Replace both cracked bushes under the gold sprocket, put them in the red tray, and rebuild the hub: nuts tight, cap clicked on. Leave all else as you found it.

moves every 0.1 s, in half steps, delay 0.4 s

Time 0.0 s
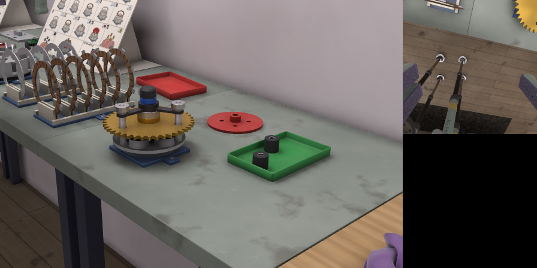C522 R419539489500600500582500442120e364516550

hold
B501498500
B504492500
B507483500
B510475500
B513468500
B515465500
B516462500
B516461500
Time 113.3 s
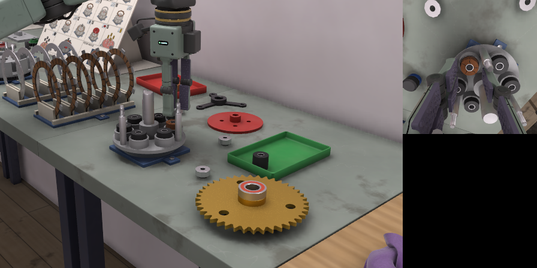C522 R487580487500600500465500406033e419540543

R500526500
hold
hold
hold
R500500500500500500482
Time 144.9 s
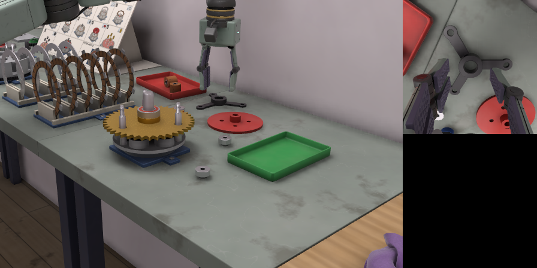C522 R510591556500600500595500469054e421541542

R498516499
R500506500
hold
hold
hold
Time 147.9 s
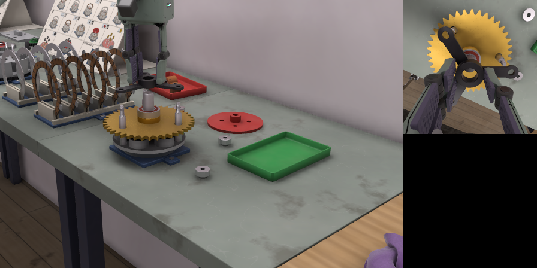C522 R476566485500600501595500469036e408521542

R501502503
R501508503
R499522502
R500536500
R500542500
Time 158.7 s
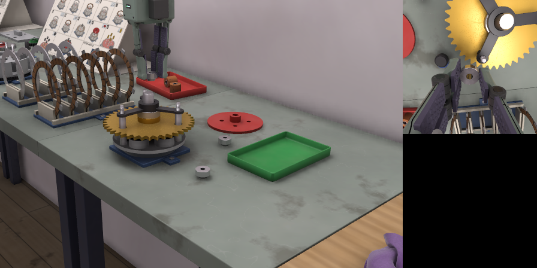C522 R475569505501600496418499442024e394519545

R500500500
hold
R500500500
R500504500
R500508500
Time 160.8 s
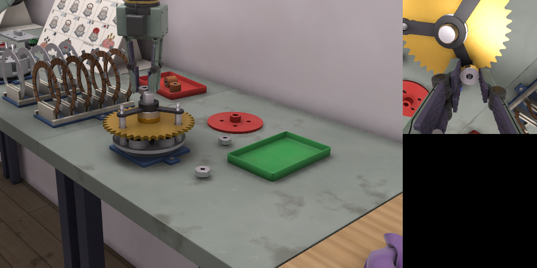C522 R473575499500600500405500531024e400532549

R501506498500624500500e498496499
R501506498500622500500e500502500
R500506500500622500500e501500498
R500506500500624500500e504508500
R500506500500624500500e500502500
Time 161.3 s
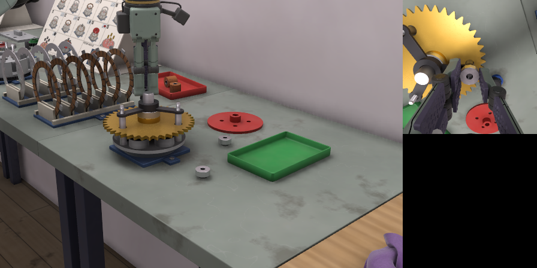C522 R473575499500600500488500599024e400533549

R500506500500624500500e504506500
R500506500500626500500e500500500
R500506500500624500500e504506500
R500506500502622501500e500500500
R500506500500626500500e503504499
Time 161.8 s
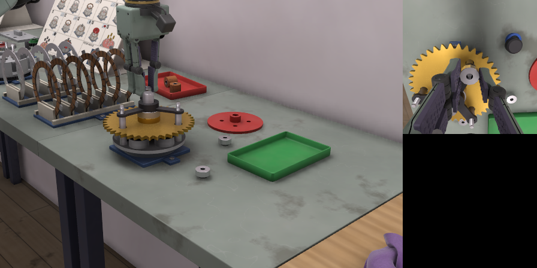C522 R473575499500600500583500555024e400533549

R500506500500622500500e498496499
R500506500500622500500e502504501
R500506500500624500500e501498498
R500506500500624500500
R500506500500624500500e511530505
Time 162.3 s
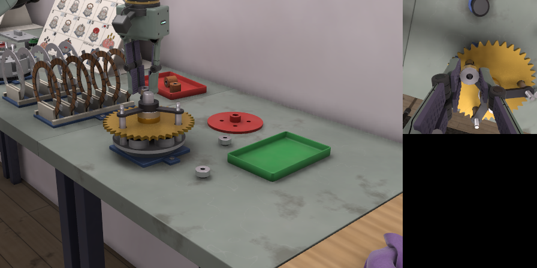C522 R473575499500600500591500458024e400533549

R500506500500616500510
R500506500500574500507
R500506500500530500500
R500500500
hold
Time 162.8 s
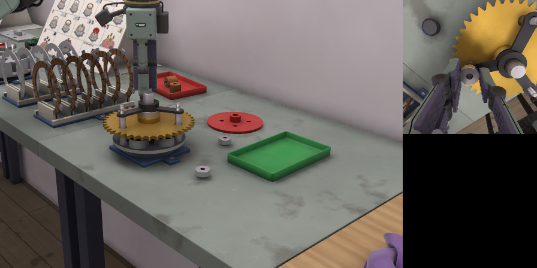C522 R473575499500600500490500400024e401536550

hold
hold
R500500500500450500500
R502502501500400500500
R502500501500378500500
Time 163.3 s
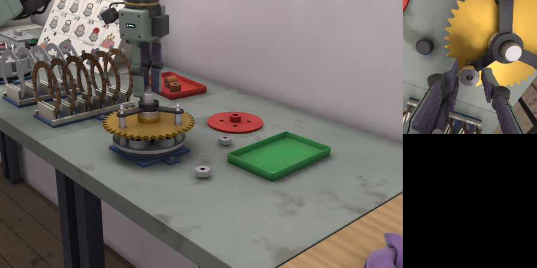C522 R473576499500600500459500409031e402539550

R500500500500380500500
R500500500500376500500
R500500500500376500500
R500500500500380500500e490474494
R500500500500378500500e495488497
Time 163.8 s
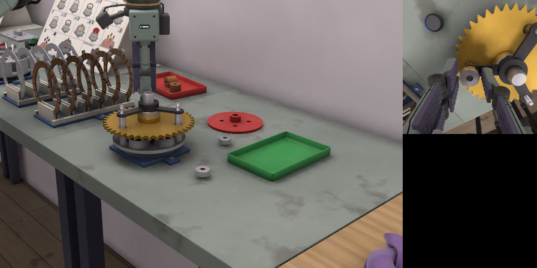C522 R473576499500600500525500403031e400533549

R500500500500376500500e497500501
R500500500500376500500e498506503
R500500500501376498500e497500501
R500500500501376498500e502504501
R500500500500376500500e497492498
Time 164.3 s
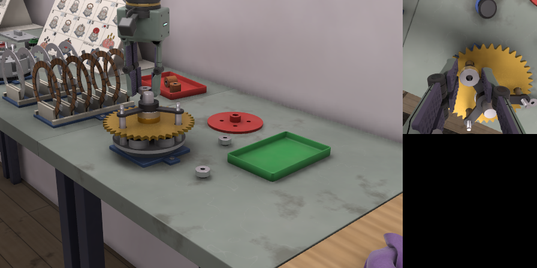C522 R473576499500600500598500481031e397525547

R500500500500376500500e500498500
R500500500500376500500e498494499
R501500498500376500500e499502502
R500500500500376500500e500502500
R500500500500376500500e500500500
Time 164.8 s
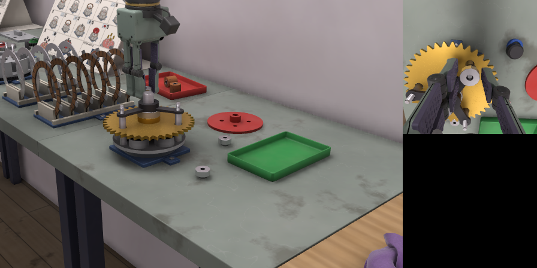C522 R473576499500600500560500580031e397525547

R500500500500378500500e499502502
R500500500500378500500e498496499
R500500500500380500500e502504501
R500498500500386500482e497494498
R500500500500428500500
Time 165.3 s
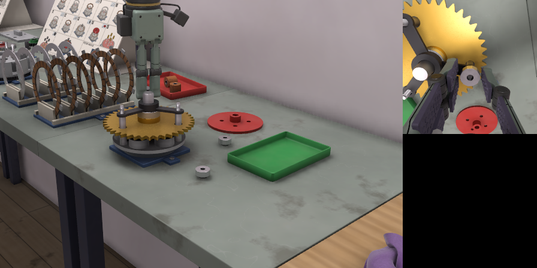C522 R473576499500600500453500588031e397524547

R500500500500472500500
hold
R501500498500500500500
hold
R501500498500510500500
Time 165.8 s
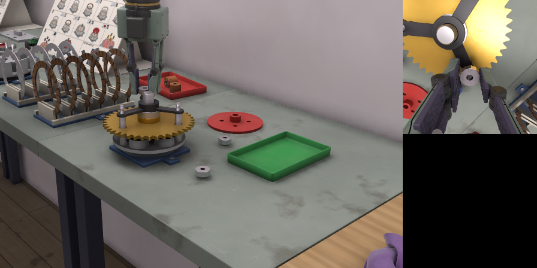C522 R473576499500600500402500520025e396523546

R501500498500550500500
R501500498498596499500
R501500498498620499500
R501500498500626500500e519554515
R501500498498624499500e509530508
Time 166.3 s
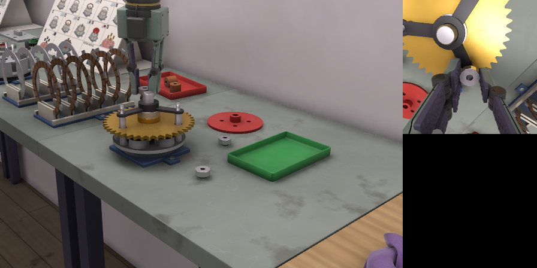C522 R473576499499600500402499521023e396523546

R501500498498624499500e505516503
R501500498500624500500e499502502
R500500500500626500500e502506501
R500500500500622500500e500500500
R500500500499622502500e502502501
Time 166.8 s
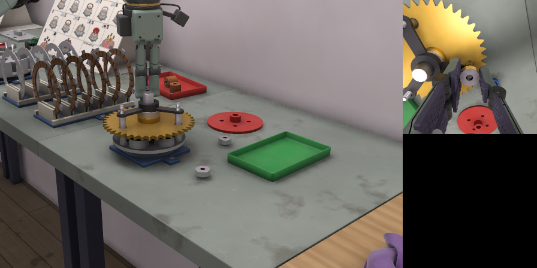C522 R473576499500600500475500597023e400533549

R500500500499624502500e498492499
R500500500499622502500e503502499
R500500500499622502500e498498499
R500500500500624500500e506506499
R500500500500624500500e501496498
